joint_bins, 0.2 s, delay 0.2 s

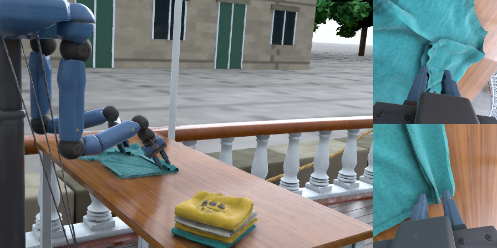R joints -10 -8 116 -8 -75 -77, 497 -173 39, 55 -4 -84, 84 -5 55, 28. L joints -30 -8 116 -29 -91 148, 445 127 43, 47 29 -83, 71 44 55, 28. Torso joints 666. Base. Camera -477 -1854 612, 53 83 -20, 85 -53 6

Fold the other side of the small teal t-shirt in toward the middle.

128 128 136 130 116 127 85 126 129 135 131 116 126 84 128 128 128 128
